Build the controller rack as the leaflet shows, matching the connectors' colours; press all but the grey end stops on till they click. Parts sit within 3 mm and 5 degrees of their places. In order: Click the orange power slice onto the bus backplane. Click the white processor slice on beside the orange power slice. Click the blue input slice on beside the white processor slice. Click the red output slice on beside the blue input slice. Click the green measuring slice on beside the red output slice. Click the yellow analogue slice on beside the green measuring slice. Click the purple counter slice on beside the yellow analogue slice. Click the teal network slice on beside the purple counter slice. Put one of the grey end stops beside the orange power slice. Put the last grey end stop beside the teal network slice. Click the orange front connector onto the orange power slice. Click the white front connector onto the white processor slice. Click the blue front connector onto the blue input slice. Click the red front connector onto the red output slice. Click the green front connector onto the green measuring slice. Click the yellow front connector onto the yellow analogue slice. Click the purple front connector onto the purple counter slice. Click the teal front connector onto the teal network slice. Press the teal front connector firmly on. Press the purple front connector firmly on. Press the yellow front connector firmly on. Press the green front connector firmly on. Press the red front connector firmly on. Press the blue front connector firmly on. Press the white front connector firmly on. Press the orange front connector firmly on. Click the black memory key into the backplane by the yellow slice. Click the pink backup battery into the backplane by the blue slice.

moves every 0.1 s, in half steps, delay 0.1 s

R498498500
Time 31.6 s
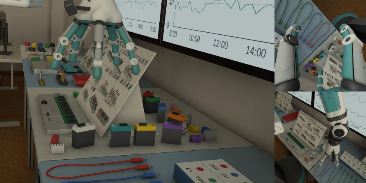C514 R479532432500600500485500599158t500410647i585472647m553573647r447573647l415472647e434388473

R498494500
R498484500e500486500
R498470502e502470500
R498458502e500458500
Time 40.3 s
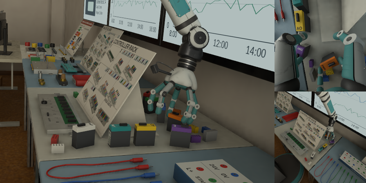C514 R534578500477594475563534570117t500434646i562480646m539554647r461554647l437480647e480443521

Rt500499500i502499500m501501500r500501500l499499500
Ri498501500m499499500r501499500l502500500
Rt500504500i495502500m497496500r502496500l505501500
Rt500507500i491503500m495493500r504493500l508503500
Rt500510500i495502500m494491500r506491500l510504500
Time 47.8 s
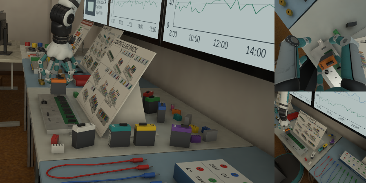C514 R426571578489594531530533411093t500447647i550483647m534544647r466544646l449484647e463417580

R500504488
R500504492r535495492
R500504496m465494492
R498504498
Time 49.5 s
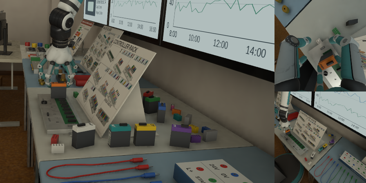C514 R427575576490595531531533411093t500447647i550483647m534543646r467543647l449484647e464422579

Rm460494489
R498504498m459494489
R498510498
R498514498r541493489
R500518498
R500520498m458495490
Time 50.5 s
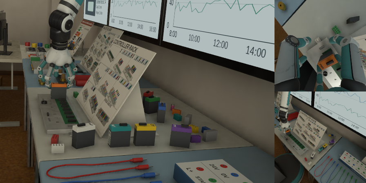C514 R427577575491595529531530410087t500447647i550483647m536537645r469538645l449484647e463423581

R498492504r537502493
R498490502r537502492
R500488498m459497491r537500492
Rm458496490
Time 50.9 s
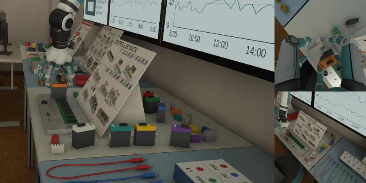C514 R427576576491595530531531410092t500447647i550483647m535542647r468542647l449484647e464422580

R498494496
Rr538498490
Rm459494489
hold
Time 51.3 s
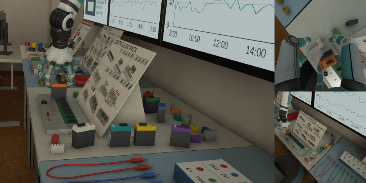C514 R427575576490594532531533411093t500447647i550483647m535543648r467544648l449484647e465422579

Rm458494488r538497489
R498496498t500497500i503499500m459495489r537499490l497499500
R498498500m460496489r536500490
R496500502t500498500m460496488r536499490l498499500
R496498504t500497500i504499500m461498489r534502490l496499500
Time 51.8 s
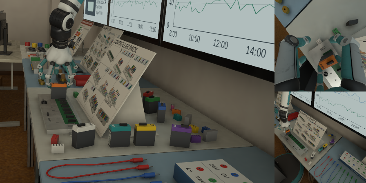C514 R427575577490594532531533411095t500444647i552483647m534544647r467545647l447483647e464422579

R496496506t500498500i502500500m461497489r534501490l498499500
R496496506t500495500i505499500m463498490r532502492l495498500
R496496504t500498500i502499500m462495490r533499492l498499500
R496496504t500495500i505498500m464496491r531500493l495499500
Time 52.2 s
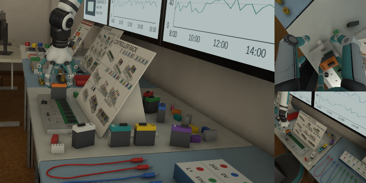C514 R426575578490594531531533411104t500441647i556482647m535550646r467551646l444482647e463422582

R496494504t500498500i502499500m464494491r531498493l498500500
R496494506t500495500i505499500m466495493r529500495l495499500
R496494504t500498500i502499500m465493493r530497495l498499500
R496494504t500495500i505498500m467494494r529499496l495498500
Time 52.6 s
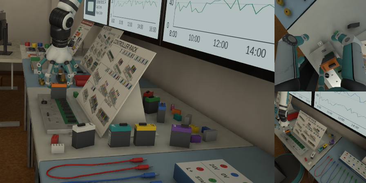C514 R426575580490594531531533411113t500437647i560481647m534556646r467556646l440481647e461421583

R494494506t500498500i502499500m466492494r529496496l498499500
R494494506t500495500i505499500m468494495r526498497l495498500
R496494504t500494500i506498500m470494497r523498498l494498500
Rm471493497r522497498
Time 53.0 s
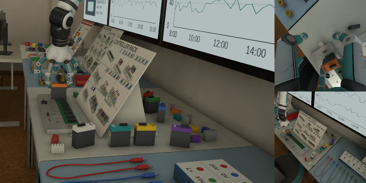C514 R425574581490594531531533411122t500433647i563479647m534561646r467561646l436479647e460420585

Rm472491498r521496499
Rm473490498r520495499
Rm474489498r519494499
Rm476488498r518493499
Rm477488498r517492499
Rm478487499r516492500
Rm479487499r515492500
Rm480487499r513491500
R496498500m481486499r512491500
Rm482486499r511491500
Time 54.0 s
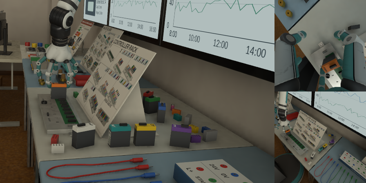C514 R425574581490594531531533411126t500429647i568478647m534562647r466562647l432478647e459420585

Rm483486499r510491500
Rm484486499r509490500
Rm485485500r508490500
Rm486485500r507490500
Rm487485500r506491500
Rm488486500r504492501
Rm489486500r503493501
Rm491487500r502494501
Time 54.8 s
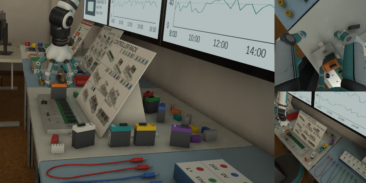C514 R425574581490595531531532411122t500428647i568478647m535559647r465558647l432478647e459420586

Rm492487500r500495501
Rt500499500i502500500m494489500r498497500l498500500
Rt500498500i503499500m497492500r495499500l497499500
Rm499494501r494502500
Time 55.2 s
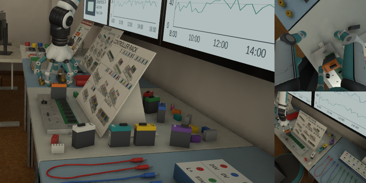C514 R425574581490595531531532411118t500428647i568478647m535554647r464553648l432478647e459420586

Rm500497501r494506500
Rm501500501r496506500
Rm502502500r498505499
Rm503503500
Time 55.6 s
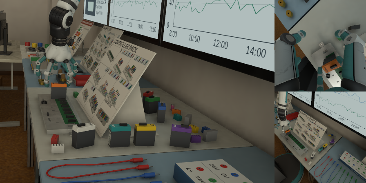C514 R425574581490595531531532411123t500427647i570477647m537551648r458557648l430477647e459420586

R500498498m503505499
Rm504506499
Rm504506499
hold
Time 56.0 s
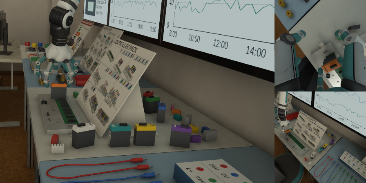C514 R425574581490595531531533411128t500427647i570477647m541555647r457560647l430477647e459420586

hold
R498482498
R500464494t500502500i499500500m499500500r501499500l501500500
R506458478494498496500i500501500m499500500
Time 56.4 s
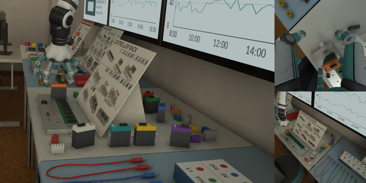C514 R425572581490595531531533411131t500427647i570477647m543559647r457560647l430477647e459418586

R513464456488496490500t500506500i493503501m495494501r505493501l508503501
R523474426478492484500t500500499i499500500m500499500r501499500l501500500
R531484400470490478500t500499500i499500500m500499500r501499500l501500500
R537492384470490480500t500506500i491503500m495492500r506492500l509503500
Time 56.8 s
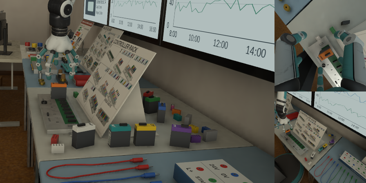C514 R428565572496597522536522409122t500431647i567479647m541556647r460556647l434479647e461409581

R538498380472488484500t500499500i500500499m500500499r499501499l500500499
R533502392480488492500t500503500i496501500m498497500r502497500l504502500
R529502406488490498500t500496500i504498500m503505500r496505500l495498500
R529502412492492502500t500498500i503499500m502503500l496499500
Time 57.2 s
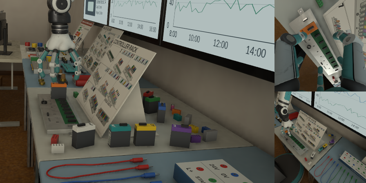C514 R437564547506600504545501411119t500431647i564479647m540554647r461554647l436479647e473409561

R529504412494492504500
R529504412496490504500
R529504408496490502500
R533504402496490502500
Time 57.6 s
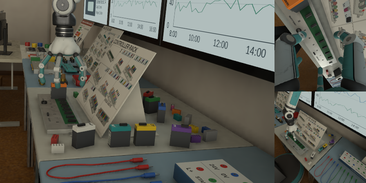C514 R444565528504600501551499414125t500429647i567478647m541557647r459557647l433478647e479408528

R535504396498490502500
R537506388498488504500
R540508382498488504500
R542510383500488502500
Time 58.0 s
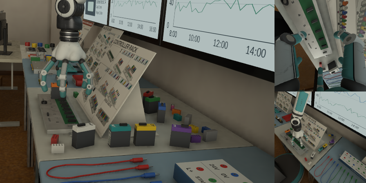C514 R452566505502600500558499419125t500429647i567478647m542557647r458557647l433478647e472405497

R537514388500490500500
R531518406500494500500
R523522428498496502500
R517522454
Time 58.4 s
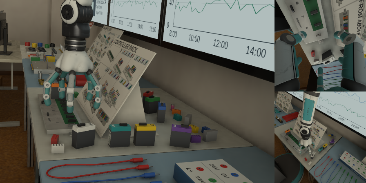C514 R460570481501600501564500423125t500429647i567478647m542557647r458557647l433478647e463405478

R508520478
R502512492
hold
hold
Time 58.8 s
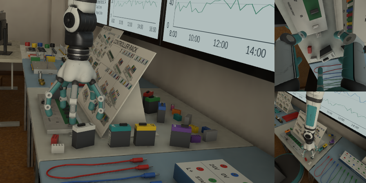C514 R463574474500600500565500424125t500429647i567478647m542557647r458557647l433478647e462410475

hold
hold
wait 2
R498498504
hold
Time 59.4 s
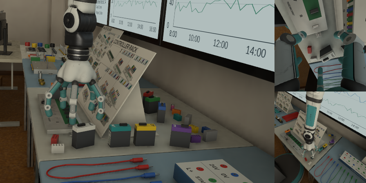C514 R463574474500600500565500424125t500429647i567478647m542557647r458557647l433478647e462410475

hold
hold
R498514504
R496528506t500502500i499500500m500499500l501500500
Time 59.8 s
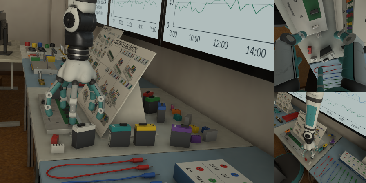C514 R463574475500600500565500424125t500429647i567478647m542557647r458557647l433478647e462410475

R498530506m499499500r501498500l502500500
R500526502t500504500r500499500l501500500
R498518500i497501500m498498500r502497500l503501500
R498510500t500504500i494502500m496495500r503496500l506502500
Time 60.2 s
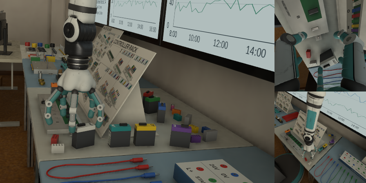C514 R463581476500600500565500424122t500432647i566478647m541556647r459556647l434478647e463416475

R498504502t500499500i500500499m500500499r500500499l501500500
Ri499500500m499499500r501499500l501501500
Rt500506500i491503500m494492500r506492500l510503500
Rt500500499i498501500m499498500r501499500l501501500
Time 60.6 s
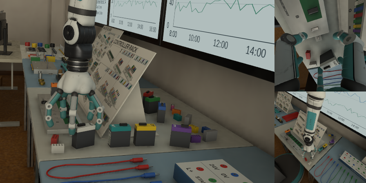C514 R463582476500600500565500424119t500432647i564479647m539554647r460554647l437479647e463418475

Rt500503500i496502500m498497500r502497500l503501500
Rt500503500i496501500m498497500r502497500l503501500
Rt500508500m497496500r504495500
Rt500510500i495501500r503496500l504501500
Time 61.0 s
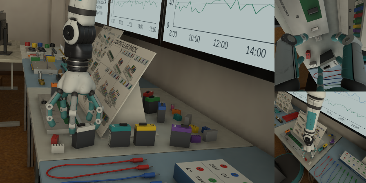C514 R463582476500600500565500424108t500437647i558481647m536549647r463550647l442481647e463418475

Rt500504500i495502500m500501500r500501500l504501500
Rt500504500i495502500l505501500
Rt500501500i499501500m499500500r501500500l501500500
Rt500505499i494502499m494493499r506493499l506502499
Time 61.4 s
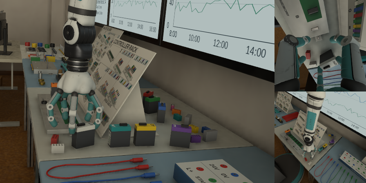C514 R463582476500600500565500424103t500444647i552483647m536549647r463549647l447482647e463418475

Rt500510499i487504498m489485498r511485498l513505498
Rt500516497i478507495m484479496r516479496l522507495
Rt500498501i503499501m496499501r504499501l498500501
Rm498504501r502504501
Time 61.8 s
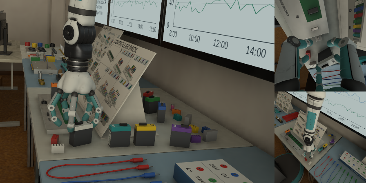C514 R462582476500600500565500424079t500457645i537488644m534536646r465536646l462487644e463418475

Rm496509501r504509501
Rm497506500r504505500
Rm495504500r506504500l498499500
Rm494503500r507503500
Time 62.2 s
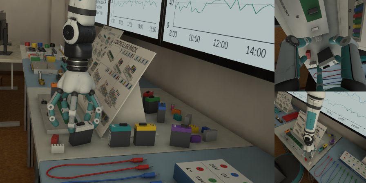C514 R462582476500600500565500424094t500447647i550484647m535544647r465544647l450484647e463418475

R498494500m493502500r507501500
R498486500m492501500r508500500
R498476500
R498468502m491499499r509498499
